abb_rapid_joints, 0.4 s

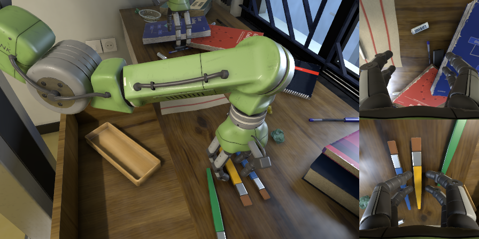R joints 24 -3 38 69 132 131 -67, 468 -366 823, 0 0 -100, -100 7 0, 27, tips 18 -21 146, 18 22 147, -18 21 147, -18 -22 147. L joints -2 -10 66 50 49 -133 -41, 516 183 888, 0 0 -100, 4 100 0, 110, tips 18 63 147, 18 -63 147, -18 -63 147, -18 63 147. Torso joints 736. Base. Camera 265 -617 1256, 22 69 -69, 95 -30 0
T_ROB_R: MoveAbsJ [23.6,-2.8,37.5,69.2,132.5,131.0,-67.1], vmax, fine, tool0;
T_ROB_R: g_MoveTo 27.0;
T_ROB_R: Set_thumb [18.4,-21.3,146.4];
T_ROB_R: Set_index [18.4,21.7,146.8];
T_ROB_R: Set_middle [-18.4,21.2,146.7];
T_ROB_R: Set_ring [-18.4,-21.8,147.1];
T_ROB_L: MoveAbsJ [-1.9,-10.2,66.0,49.9,49.2,-133.4,-41.0], vmax, fine, tool0;
T_ROB_L: g_MoveTo 110.4;
T_ROB_L: Set_thumb [18.4,63.2,146.7];
T_ROB_L: Set_index [18.4,-63.2,146.9];
T_ROB_L: Set_middle [-18.4,-63.0,146.6];
T_ROB_L: Set_ring [-18.4,63.1,146.7];
Set_torso [736.5];
Set_base [0.0,0.0,0.0];

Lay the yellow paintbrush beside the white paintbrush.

T_ROB_R: MoveAbsJ [23.7,-2.4,35.9,69.1,134.0,128.6,-65.5], vmax, fine, tool0;
T_ROB_R: g_MoveTo 27.2;
T_ROB_R: Set_thumb [18.4,-21.4,146.4];
T_ROB_R: Set_index [18.4,21.8,146.8];
T_ROB_R: Set_middle [-18.4,21.1,146.7];
T_ROB_R: Set_ring [-18.4,-21.9,147.0];
T_ROB_L: MoveAbsJ [-1.9,-10.1,66.0,49.8,49.2,-133.4,-41.0], vmax, fine, tool0;
T_ROB_L: g_MoveTo 110.8;
T_ROB_L: Set_thumb [18.4,63.3,146.7];
T_ROB_L: Set_index [18.4,-63.5,146.8];
T_ROB_L: Set_middle [-18.4,-63.3,146.5];
T_ROB_L: Set_ring [-18.4,63.5,146.7];
Set_base [0.1,0.0,0.0];
